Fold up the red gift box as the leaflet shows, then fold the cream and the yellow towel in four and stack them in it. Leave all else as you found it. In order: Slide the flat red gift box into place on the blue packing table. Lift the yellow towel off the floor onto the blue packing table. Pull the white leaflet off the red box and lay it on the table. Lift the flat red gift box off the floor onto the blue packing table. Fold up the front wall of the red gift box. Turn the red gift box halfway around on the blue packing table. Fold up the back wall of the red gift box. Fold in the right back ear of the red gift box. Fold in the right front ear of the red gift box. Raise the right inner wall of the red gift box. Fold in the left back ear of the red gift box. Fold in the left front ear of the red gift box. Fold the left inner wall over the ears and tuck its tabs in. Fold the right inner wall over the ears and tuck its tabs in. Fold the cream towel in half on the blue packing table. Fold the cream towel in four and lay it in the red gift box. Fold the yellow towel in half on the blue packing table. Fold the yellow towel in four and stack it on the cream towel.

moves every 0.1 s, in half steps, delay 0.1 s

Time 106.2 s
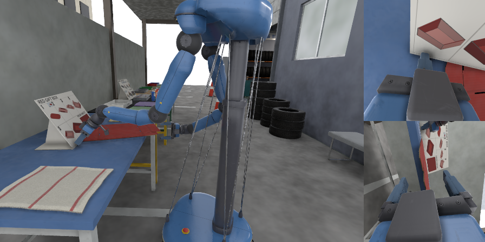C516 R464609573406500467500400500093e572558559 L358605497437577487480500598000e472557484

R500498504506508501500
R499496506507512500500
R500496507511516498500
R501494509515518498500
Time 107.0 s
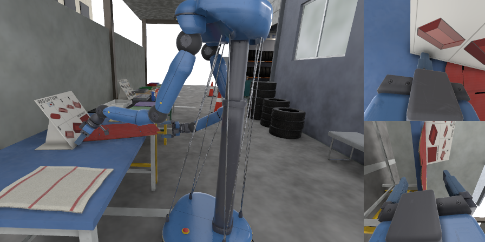C516 R464607576401508487494402483093e585554566 L358605497437577487480500598000e472557484

R498494508512512485500
R498494508513512483500
R497496507512510481500
R497498507508506479500
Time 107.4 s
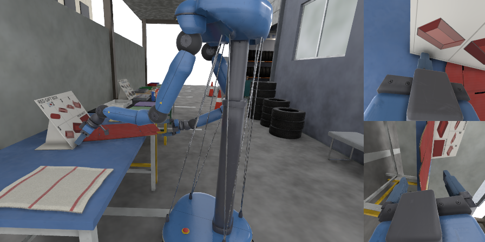C516 R464605577402521497480405475093e590552574 L358605497437577487480500598000e472557484

R495496508505506478500
R494496506504506476500
R495498503503504475500
R497498502500500474500
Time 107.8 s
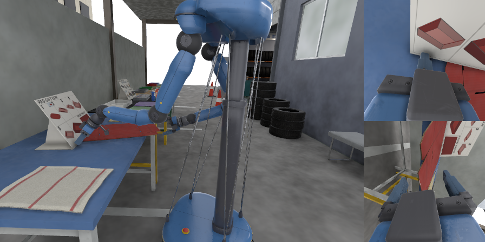C516 R463605578408538503462412473093e591551578 L358605497437577487480500598000e472557484

R496500500498498475500
R494498499497496476500
R494498499494496475500
R496498498492494477500
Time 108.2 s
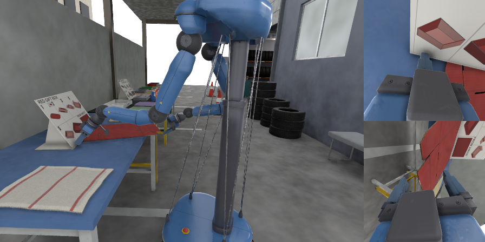C516 R462605578417555500447420473093e588553575 L358605497437577487480500598000e472557485

R495498496489490479500
R495498496487486480500
R495496496487484482500
R497496495487484487500
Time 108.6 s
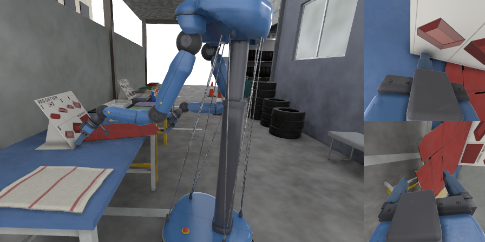C516 R461604577427567488436427475093e581556569 L358605497437577487480500598000e472557484

R497496495489486490500
R498498497491488494500
R498500497492490495500
R490508495
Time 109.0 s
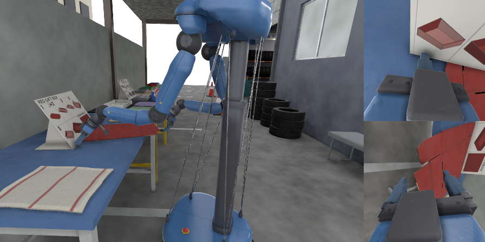C516 R460604576433570476435429474093e575558567 L358605497437577487480500598000e472557484

R480518491
R476526489
R475526490
R479522492
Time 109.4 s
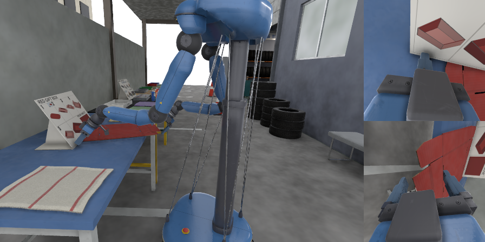C516 R456608574434571474434429474093e571560570 L358605497437577487480500598000e472557485

R484516494
R493510497
hold
hold
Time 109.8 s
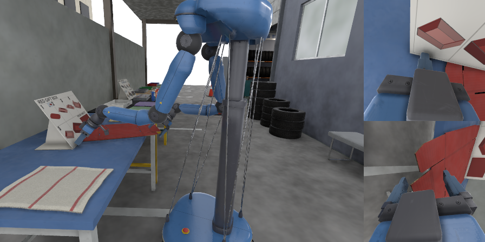C516 R453611573434571474434429474093e569561571 L358605497437577487480500598000e472557485

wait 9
R501498502500500500460
R502498503498500501460
R501498502498500501460
R498498501
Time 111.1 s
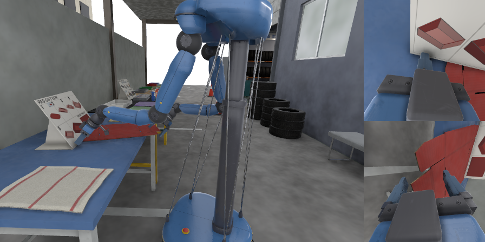C516 R453611574434570474435429474081e569561571 L358605497437577487480500598000e472557484

R494496499500500500460
R491494496502500499460
R491492496502500499460
R493492497500500500460
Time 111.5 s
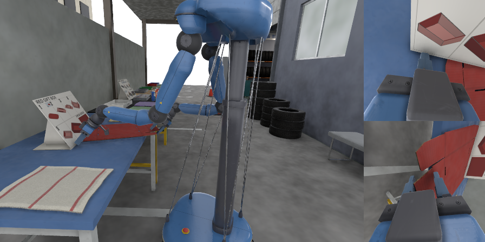C516 R452610573434571474434429474033e568561572 L358605497437577487480500598000e472557485

R495492496500500500467
hold
R504510500
hold
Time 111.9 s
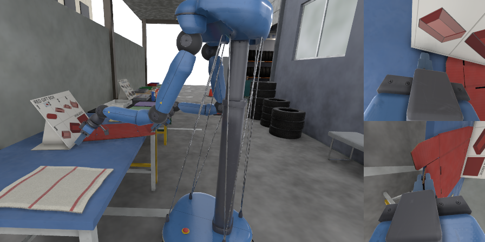C516 R450607573432568474437427474008e568561572 L358605497437577487480500598000e472557484

hold
hold
hold
hold
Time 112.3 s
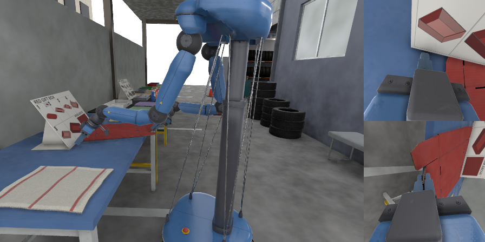C516 R450607573432568474437427475007e568561572 L358605497437577487480500598000e472557484

hold
hold
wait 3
R507516503502500489500
R507516503505500485500
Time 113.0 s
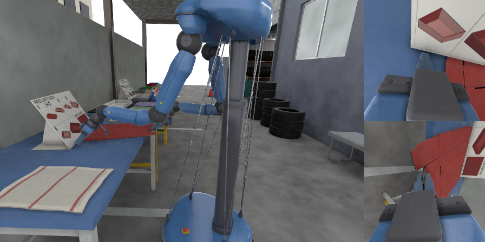C516 R450607573432569474436427474007e568561572 L358605497437577487480500598000e472557484

R507516503506500480500
R507516503507500474500
R507518503510500470500
R508520502512500466500
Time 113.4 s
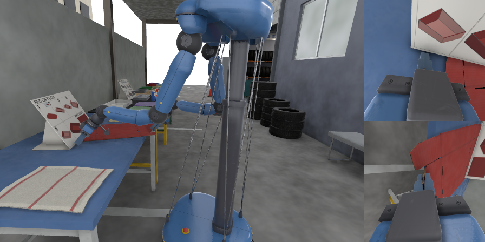C516 R450606573441577477428437471007e563562574 L358605497437577487480500598000e472557484

R508520502511500465500
R508522502512500464500
R508522502512500464500
R509524504511500462500
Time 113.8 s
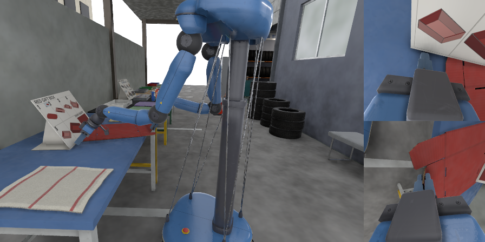C516 R449605573456589484418454467008e554564576 L358605497437577487480500598000e472557485

R511526502511500462500
R512526504511500462500
R512528504511500462500
R514528503511502462500
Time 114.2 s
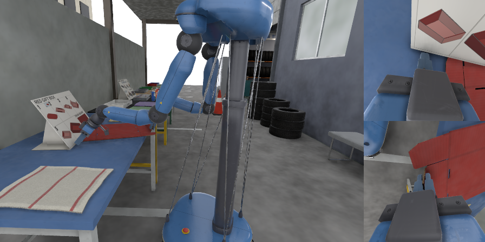C516 R449605572474596491411473464008e542564577 L358605497437577487480500598000e472557484

R515530505511502465500
R516530506509502469500
R518530505506502472500
R518530505504502476500
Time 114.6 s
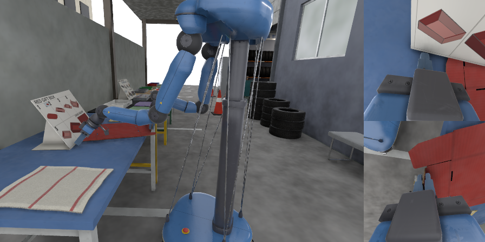C516 R449605572489599498408489463008e533564577 L358605497437577487480500598000e472557484

hold
hold
hold
hold
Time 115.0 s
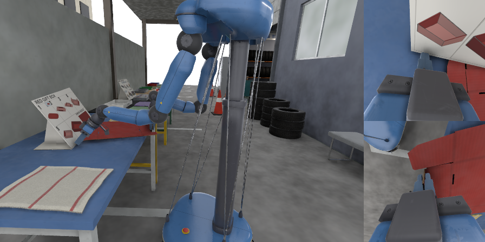C516 R449606572493600498407493463007e531564577 L358605497437577487480500598000e472557485

hold
hold
hold
hold
hold
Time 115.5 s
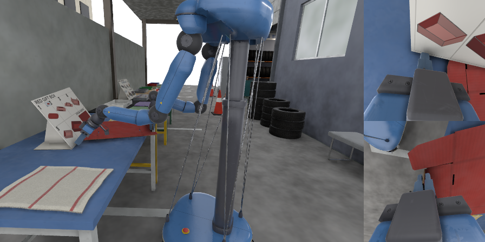C516 R449606572493600498407493463007e531564576 L358605497437577487480500598000e472557484

hold
hold
hold
hold
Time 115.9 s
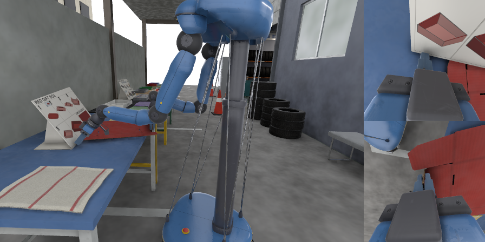C516 R449606572493600498407493463007e531564576 L358605497437577487480500598000e472557484

hold
hold
hold
hold
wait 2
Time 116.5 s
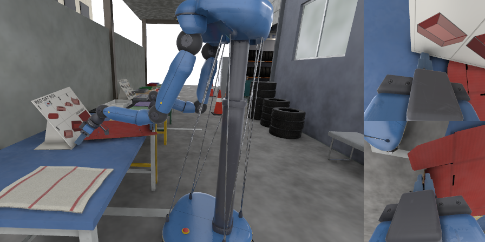C516 R450606572494600498407493463007e531564577 L358605497437577487480500598000e472557484

hold
hold
R506520506501502494500
hold
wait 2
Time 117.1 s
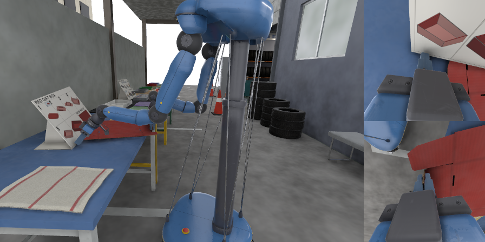C516 R450606572494600498407494463007e531564576 L358605497437577487480500598000e472557484

hold
hold
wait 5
R506516506
R505512504
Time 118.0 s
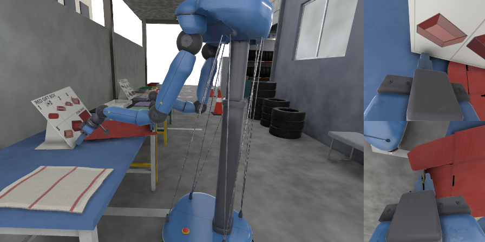C516 R450606572494600498407494463007e531564577 L358605497437577487480500598000e472557484

R505510504
R505508504
R505506504
R504504502
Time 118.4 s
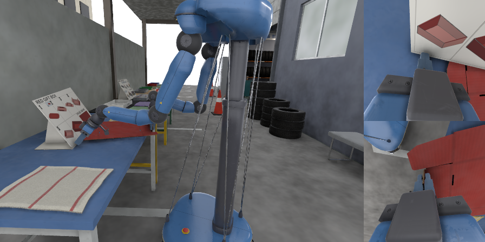C516 R450606573495600498407494463007e531564577 L358605497437577487480500598000e472557485

R504502502
R504500502
R503500501
R503498501
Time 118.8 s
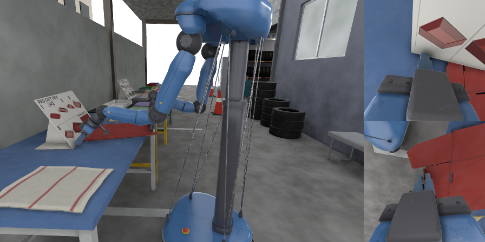C516 R450605573496600498407495463007e530564577 L358605497437577487480500598000e472557485

hold
hold
hold
hold
hold
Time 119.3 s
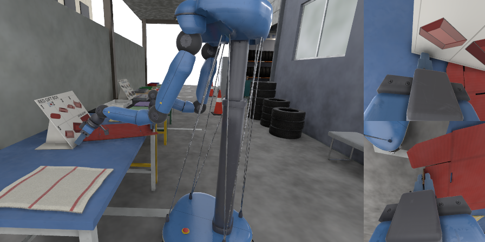C516 R450604573496600498407495463006e530564577 L358605497437577487480500598000e472557484

hold
hold
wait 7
R502500499502500499510
R502500499502500499507
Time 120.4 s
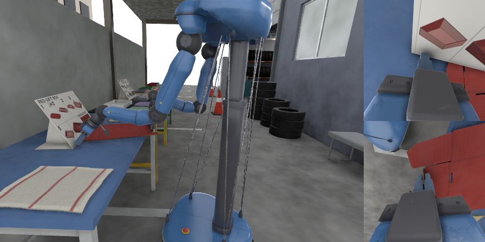C516 R450604573496600498407495463006e531564577 L358605497437577487480500598000e472557485

hold
hold
hold
hold
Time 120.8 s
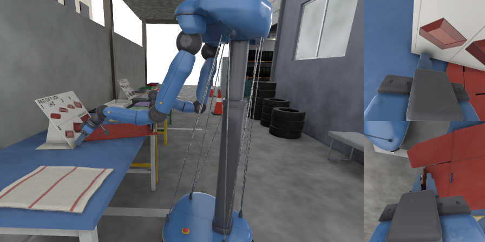C516 R450604573496600499407496463014e531564576 L358605497437577487480500598000e472557485

hold
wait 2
R498502501
R498506501
R500508500
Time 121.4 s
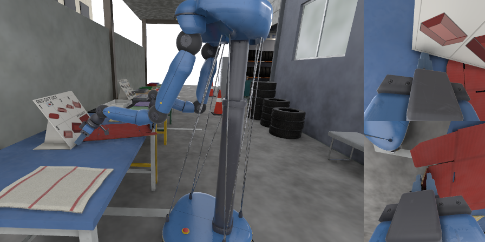C516 R450605573496600499407496463014e530564576 L358605497437577487480500598000e472557485

R500508500
R500508500
R500510500
R503510501
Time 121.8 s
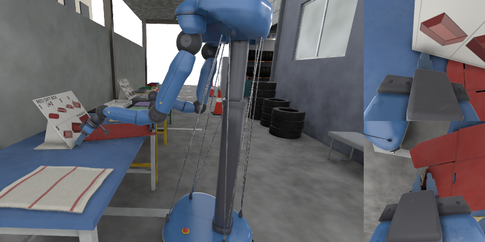C516 R450606573496600499407496463014e531564576 L358605497437577487480500598000e472557484

R503510501
R503512501
R503512501
R500498500500500500500
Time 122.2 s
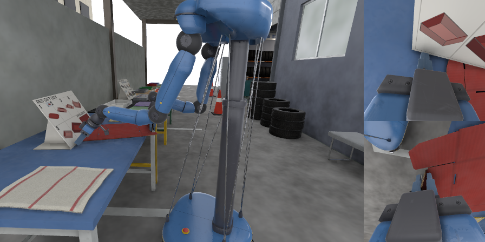C516 R450608573495600499407495463015e531564576 L358605497437577487480500598000e472557484

R503494501
R503498501
hold
hold
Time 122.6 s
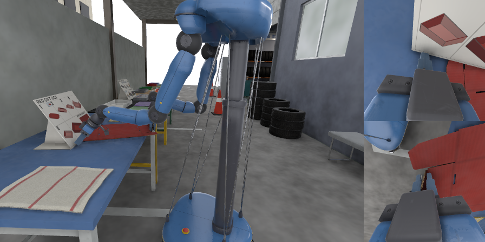C516 R450607573495600499407495463014e531564576 L358605497437577487480500598000e472557485

hold
hold
R503500501499500498493
R503498501499500498493
R500498500501500497493
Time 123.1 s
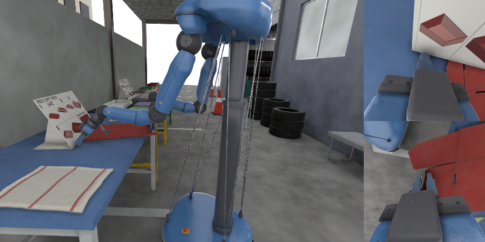C516 R450607573496600498407495463014e531564577 L358605497437577487480500598000e472557485

hold
R503500501500500500495
hold
hold
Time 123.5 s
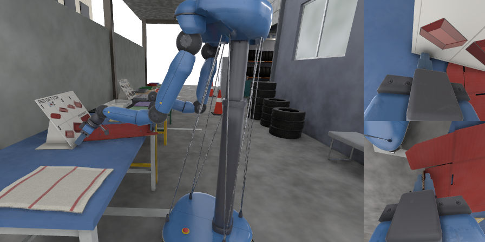C516 R450607573496600498407495463007e531564577 L358605497437577487480500598000e472557484

R500500500
hold
hold
hold
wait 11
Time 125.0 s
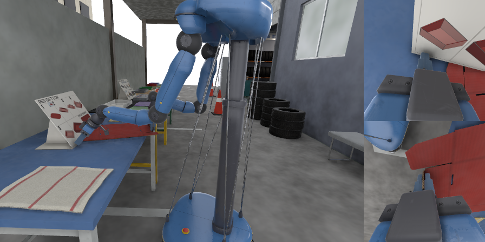C516 R450607573496600498407495463007e531564577 L358605497437577487480500598000e472557485

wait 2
L497500499
L495500496
L492498495
L492498495
L493500497
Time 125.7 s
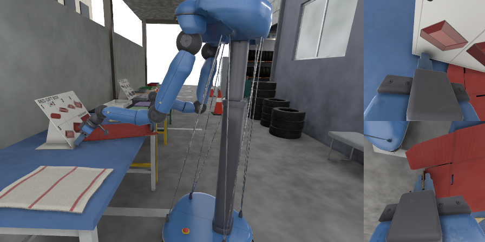C516 R450607573496600498407495463007e531564577 L356605496437577487480500598000e471556484

L495500496
L492500495
L492500495
L492500495
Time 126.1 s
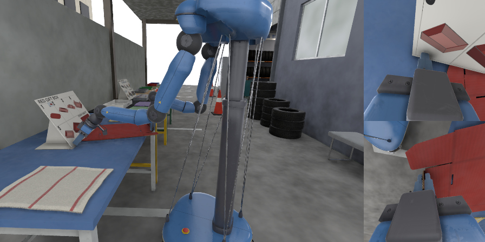C516 R450607573495600498407495463007e531564577 L356605496437577488481500598000e470556484

hold
hold
hold
L492500495
L491500494
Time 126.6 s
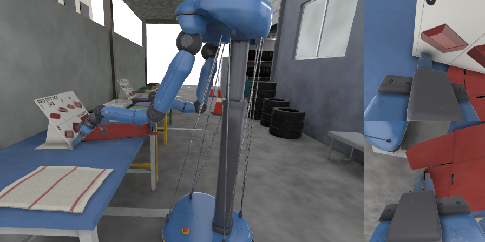C516 R450607573495600498407494463007e531564577 L355605496437577488481500598000e470556484

L487500491
L487500491
hold
hold
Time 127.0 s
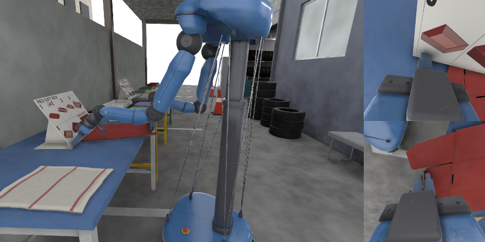C516 R449607572494600498407494463007e531564576 L354605495437577488481500598000e469555484

L491502494
hold
L493502493
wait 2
L490502492
L487502491
L486502490
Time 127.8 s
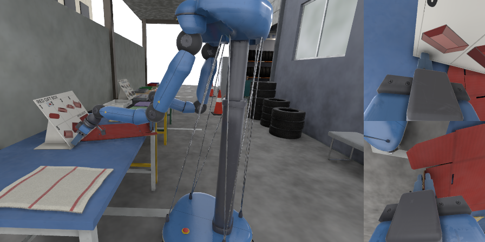C516 R449607572494600498407494463008e531564577 L354605495437577488481500598000e468555484

L486502490
L486502490
hold
hold
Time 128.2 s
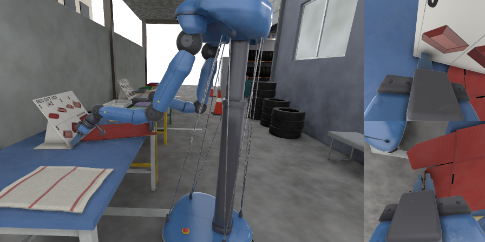C516 R449607572493600497407493463008e531564577 L353605495437577488481500598000e468555484

hold
L486502490
L485502488
L483502487
L481502486
hold
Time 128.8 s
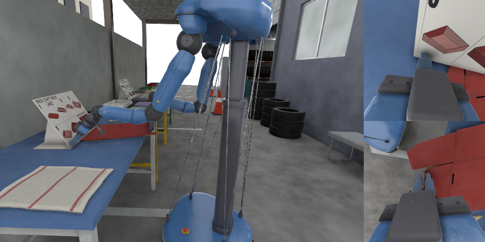C516 R449607572493600497407492463008e531564576 L353605495437577489482499598000e467555484

hold
hold
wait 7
L493504493
L500504496
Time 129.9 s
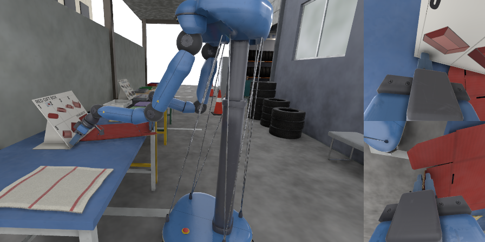C516 R449607572493600497407492463008e531564577 L352604494437577489481499598000e467555484

L509504499
R510502505503500493500 L518504505
L522504517
L523504528
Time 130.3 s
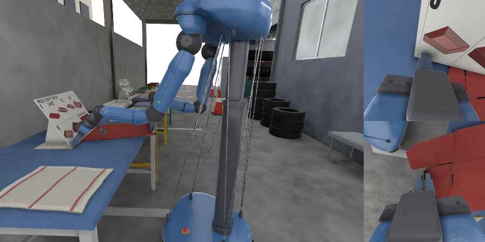C516 R450607573495600498407495463007e531564577 L355605495437577488481500598000e470556484

L512500537
L501500542
L491500541
L484500534
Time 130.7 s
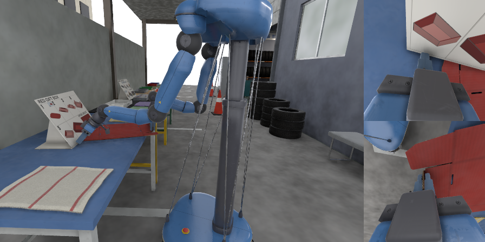C516 R450607573496600498407496463007e531564577 L357605504437577487480500598000e469555488

L478500518
L473498503
L477500498
L480498494
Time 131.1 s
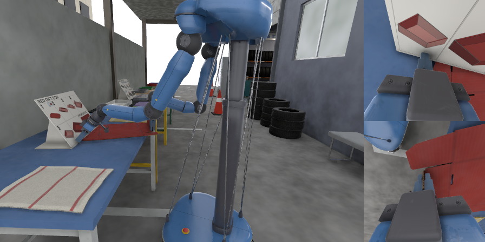C516 R450607572495600498407495463007e531564576 L353605508437577487480500598000e464552490

L486500492
hold
L490500492
hold
hold
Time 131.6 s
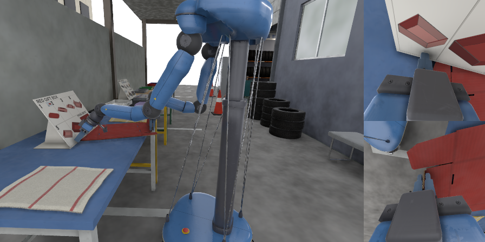C516 R449607572494600498407494464008e531564576 L352605508437577488481500598000e464552490

L487500491
L484500489
L483500487
R510504505 L481500486
hold
